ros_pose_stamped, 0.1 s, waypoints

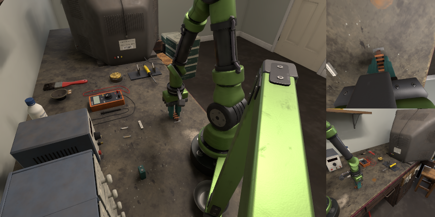R 205 -139 16, 0 0 -100, -70 -71 0, 21. Camera 14 423 555, 30 -70 -65, -92 -40 0
pose: {position: {x: 0.2055, y: -0.1388, z: 0.0156}, orientation: {x: 0.925, y: -0.380, z: 0.001, w: 0.001}}
gripper: {position: 0.0214}

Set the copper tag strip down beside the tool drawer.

pose: {position: {x: 0.2056, y: -0.1386, z: 0.0160}, orientation: {x: 0.924, y: -0.383, z: 0.001, w: 0.000}}
gripper: {position: 0.0374}
